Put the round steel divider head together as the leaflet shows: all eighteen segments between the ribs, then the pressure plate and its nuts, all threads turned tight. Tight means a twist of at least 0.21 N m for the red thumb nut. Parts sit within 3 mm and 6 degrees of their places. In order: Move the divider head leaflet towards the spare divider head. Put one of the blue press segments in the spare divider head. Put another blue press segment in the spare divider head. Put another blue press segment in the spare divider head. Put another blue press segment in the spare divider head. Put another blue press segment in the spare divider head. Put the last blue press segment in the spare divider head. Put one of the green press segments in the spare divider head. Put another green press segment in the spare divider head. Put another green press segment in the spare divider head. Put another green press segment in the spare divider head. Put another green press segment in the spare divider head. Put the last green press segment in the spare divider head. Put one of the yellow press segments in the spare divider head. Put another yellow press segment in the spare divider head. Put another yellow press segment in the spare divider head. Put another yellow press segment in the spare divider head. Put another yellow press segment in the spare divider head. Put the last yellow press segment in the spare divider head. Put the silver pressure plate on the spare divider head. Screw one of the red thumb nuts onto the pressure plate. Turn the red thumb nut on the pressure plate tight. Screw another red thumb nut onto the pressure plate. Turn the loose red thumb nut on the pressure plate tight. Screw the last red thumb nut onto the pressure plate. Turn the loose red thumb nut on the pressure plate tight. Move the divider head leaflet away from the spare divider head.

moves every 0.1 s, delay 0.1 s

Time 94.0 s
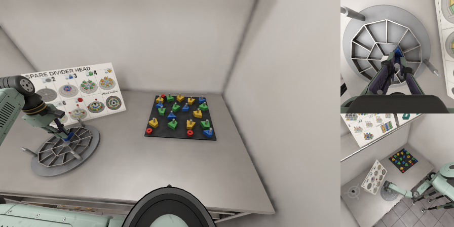C544 R372611329500600500500500600010e412563249

R500504501
R500504500
R500503500
R500503500500500500510
hold
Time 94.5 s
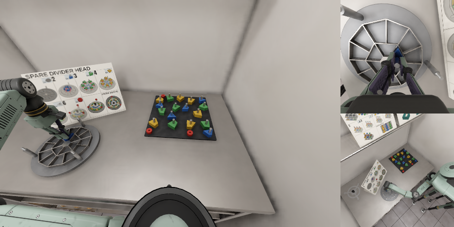C544 R372613329500600500500500600010e412564248

hold
hold
hold
hold
R500491500
R500480500
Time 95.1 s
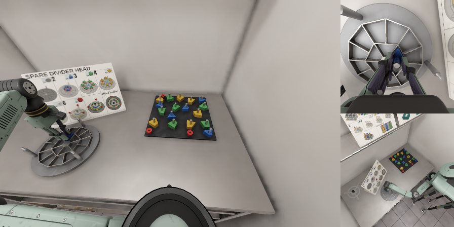C544 R372613329500600500500500600020e412564248

R501465501
R506460503
R524471510500501500500
R542489516
R552499520500501500500
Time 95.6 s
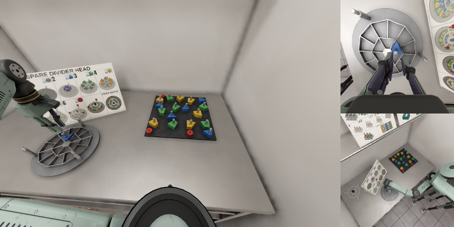C544 R377598331500600500500500600020e413557251

R553500520
R553500520500501499500
R553500520500501499500
R553500521
R553500521500502499500
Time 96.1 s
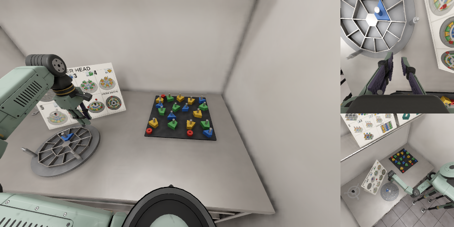C544 R404597341500600500502500600020e414555253

R553500520
R553501520500502500500
R553500520
R552500520500501499500
R553500521500502499500
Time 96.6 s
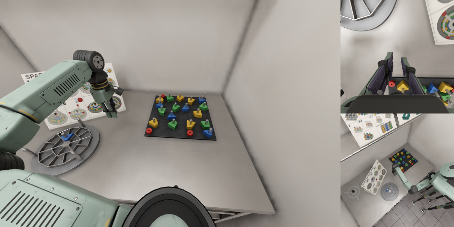C544 R431598352499600500505500600020e417552264

R552500521
R552500520500502500500
R552500519
R552500520501502499500
R552500520
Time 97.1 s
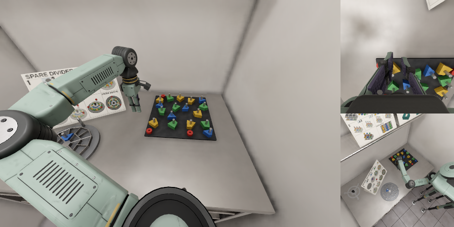C544 R459597363499600499508501600020e424550281

R553500520500502499500
R553500520
R551500520500501500500
R551500520501501500500
R552501520501502500500
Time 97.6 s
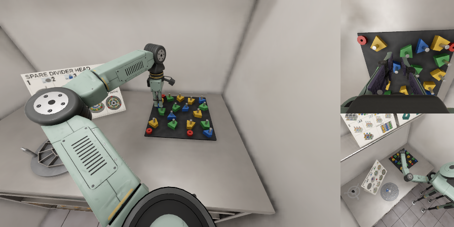C544 R490597375500600499511501599020e440549303

R553503520
R551505520
R550507519501501499500
R545509517
R536511514501501500500
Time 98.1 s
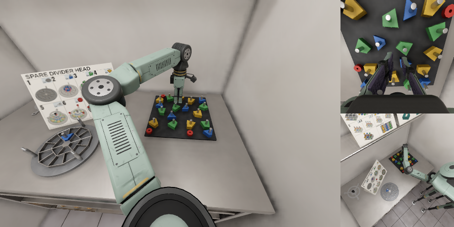C544 R514599384500600499512501599020e456550317

R523512509
R512512505
R504508502
hold
hold
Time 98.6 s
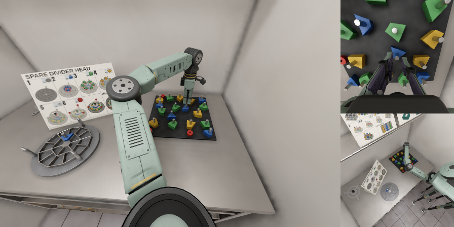C544 R526605389500600500513500599020e465553322

R500508501
R501516501
R501519500
R500516500
R499512500
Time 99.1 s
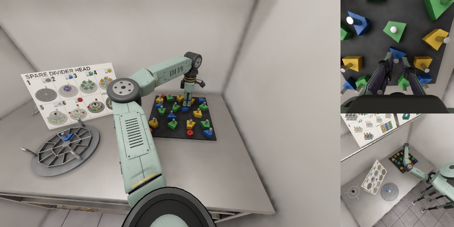C544 R526611389500600500513500599020e464556323

R500508500
R500504500
hold
hold
R500500500500500500486
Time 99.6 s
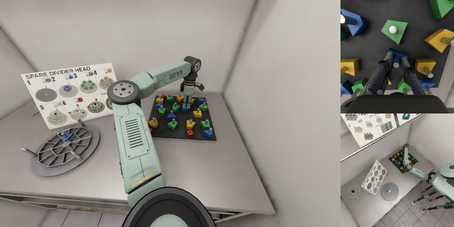C544 R526614389500600500513500599020e464557323

hold
hold
hold
hold
hold
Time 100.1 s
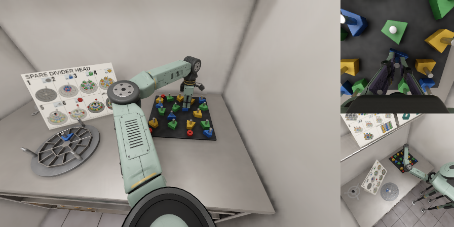C544 R526614389500600500513500599011e464557323

hold
hold
R499491500
R497480499
R490467495
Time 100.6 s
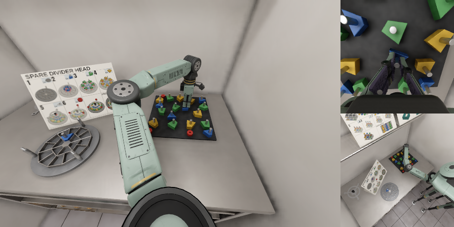C544 R526612389500600500513500599010e464556323

R481461492500499500500
R469462487499498500500
R459470483499498500500
R452481480499497500500e465486471
R450490479500497500500
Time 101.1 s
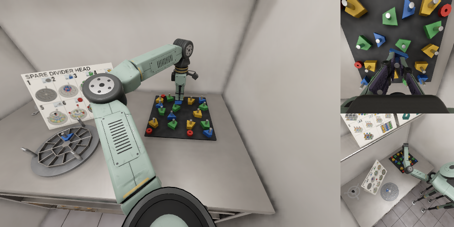C544 R511594383500600501511499599010e455548315

R449496479499496500500
R449499479499496500500
R447500478499496500500
R448500478499496500500
R448500479499495501500
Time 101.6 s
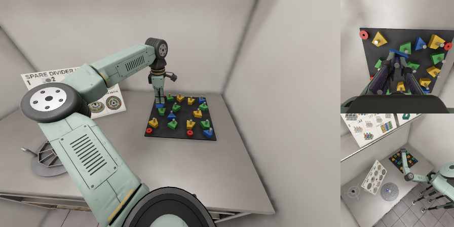C544 R484592371501600501504499600010e437546298

R450500479499495501500
R449500478500495500500
R448500478500495500500
R449501479499495500500
R449500479499495500500
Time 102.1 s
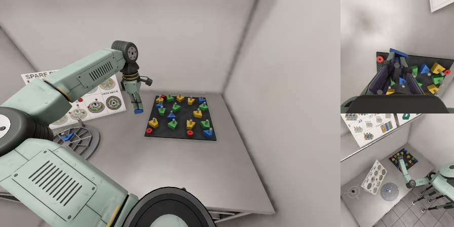C544 R457593359500600501495499600010e424547279

R449500479500495500500
R448500479500495501500
R448500479500495501500
R449500479499495500500
R449500479500495500500
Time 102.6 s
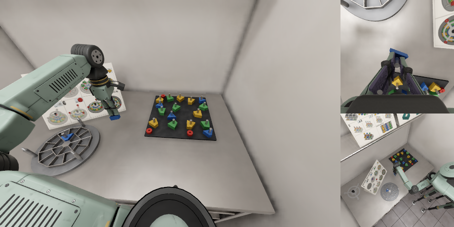C544 R429593348500600500486500599010e417550262

R449500478500495501500
R448500478500496501500
R449500479500496501500
R448501479499496500500
R448501478499496500500
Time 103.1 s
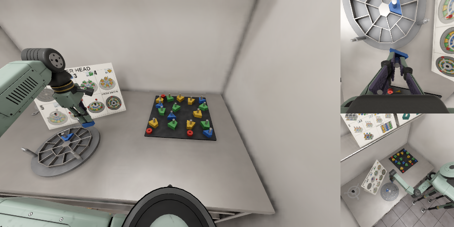C544 R402593337500600501478500597010e415553250

R449502478500496501500
R450503479500496501500
R450506480500497501500
R452510481500498501500
R465519486500498501500
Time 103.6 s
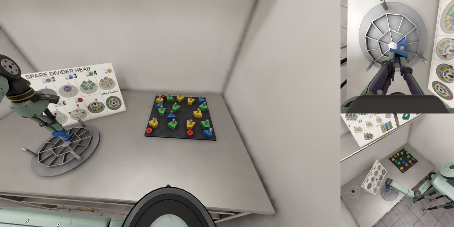C544 R375595325501600500471500596010e414555246

R481525492
R493524498
R498517500
R500510500
hold
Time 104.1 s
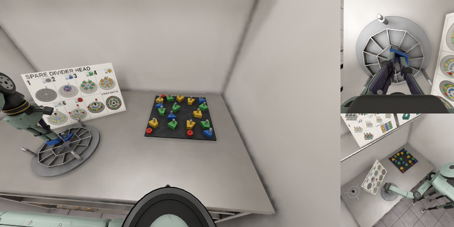C544 R367605322500600500470500595010e412561245

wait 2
R500501500
R500503501
R500505501500501500500
R500506501
R500506500
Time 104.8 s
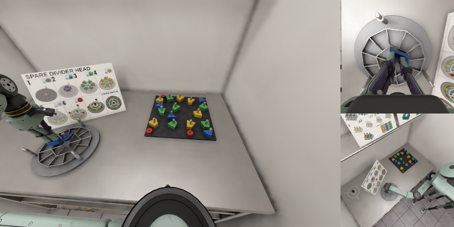C544 R368607322500600500471500596010e412562245

R500505500
R500505500
R500506500
R501506500
R501505500
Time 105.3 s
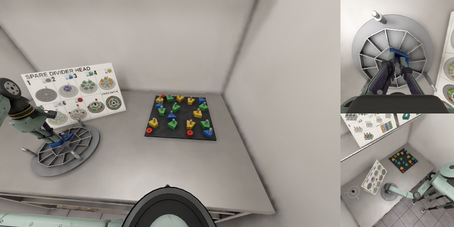C544 R367610322500600500471500596010e412563244

R500504500
R500504500
R500504500
R500503500
R500502500500500500510
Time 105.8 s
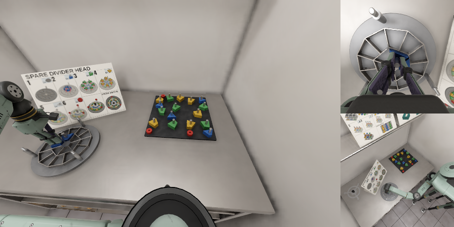C544 R368612322500600500471500596010e411565244

hold
hold
hold
hold
hold
R500491500
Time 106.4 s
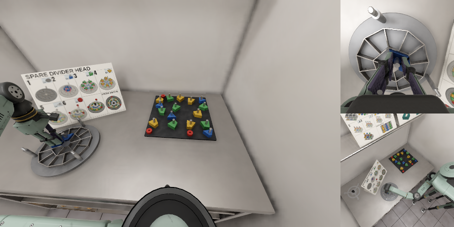C544 R368613322500600500471500596020e411565244

R501479500
R503465502
R508460504
R525470512500501500500
R543487520
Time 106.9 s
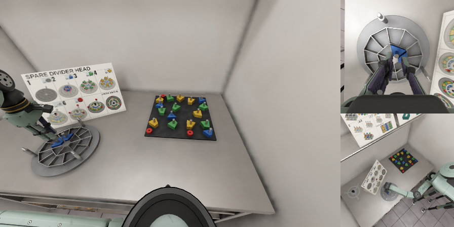C544 R369600323500600500471500596020e413559246

R551498523
R552500524
R552500524500501500500
R554500525
R554500525500501499500
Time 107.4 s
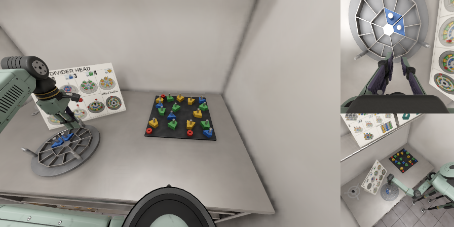C544 R397597336499600500473500596020e414555250

R551501524500501499500e504493518
R553501525
R552500524500501499500
R553500524500502499500
R553500524
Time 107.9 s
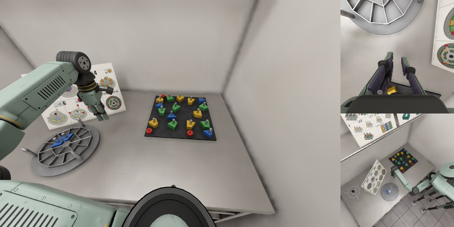C544 R422597347500600500474500597020e416552259

R551500524501501500500
R552500524
R552500524500501499500
R552500524500502499500
R552500525
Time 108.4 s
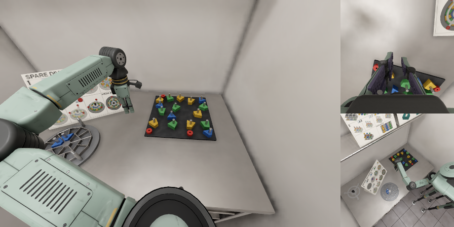C544 R450597360500600500476500597020e422550276

R551500524500501500500
R552500524500502500500
R553500524
R552500524
R552500524501501499500
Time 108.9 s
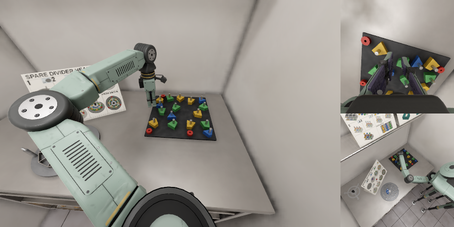C544 R480597375500600499479501598020e437548299

R553500524
R553500524501502500500
R552500525
R551500524501501500500
R552500524501501500500
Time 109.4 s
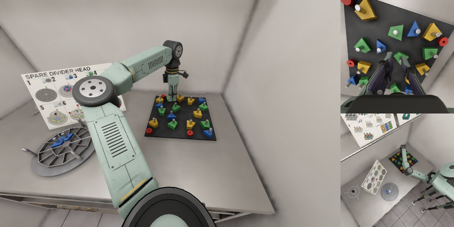C544 R505597386500600499481500598020e453548314

R552500524501501500500
R551502524501501500500
R552503525
R552505525501501500500
R550507524
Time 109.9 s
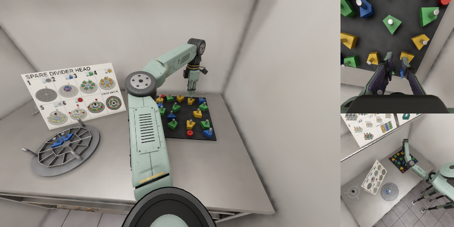C544 R533598399500600499482501598020e481551327

R544510521501501500500
R536513518
R524515512
R512514507
R503508504
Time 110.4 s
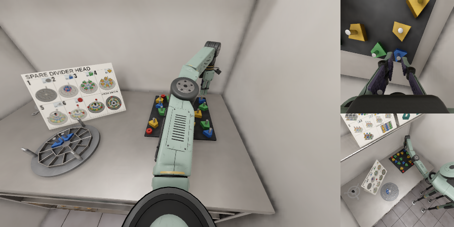C544 R554603409500600499484501599020e512559331

hold
hold
hold
R499508501
R499516501
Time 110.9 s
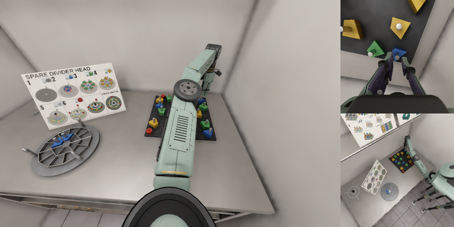C544 R555605410500600500484500599020e514560331

R499520501
R499516501
R500512500
R500508500
R500504500
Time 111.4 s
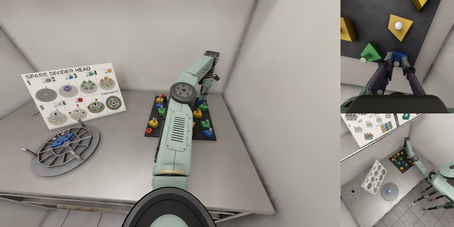C544 R555614410500600500484500599020e510563332

hold
hold
R500500500500500500486
hold
hold
hold
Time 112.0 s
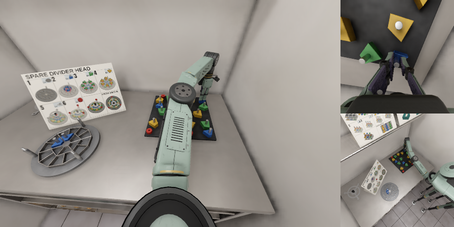C544 R554614410500600500484500599012e510564332

hold
hold
hold
hold
R500490500
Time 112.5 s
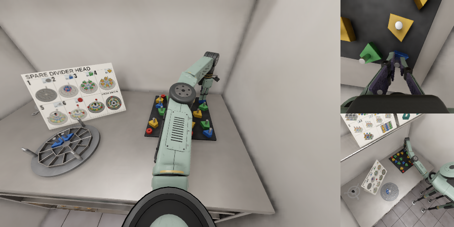C544 R554614410500600500484500599011e510564332

R498479499
R489466494500499500500
R478461488500498500500
R464464483500496499500
R456474477499494499500
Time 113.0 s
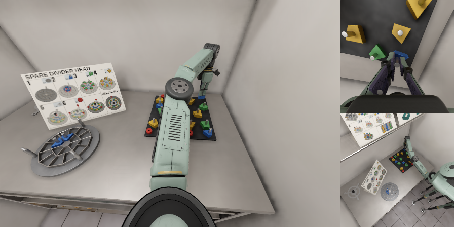C544 R550602408500600501482499598011e504557331

R450484474499493500500
R448489473499492500500
R449494473498492500500
R447496473498491500500
R447498473499490500500e449490472
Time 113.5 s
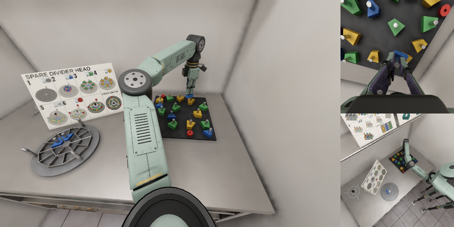C544 R525593395500600501470499595011e471548323

R448500473499490500500e453490470
R449500473499490500500
R448500473499489500500
R449501473499488500500
R448501473499488500500e463505466
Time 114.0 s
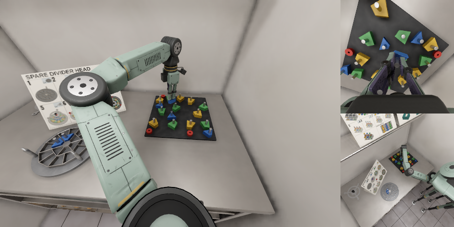C544 R498593381500600501453499588011e446544307

R447500473499488500500e464513467
R448500474499488500500
R447500473499487500500
R447500473499487500500
R448500473499488500500
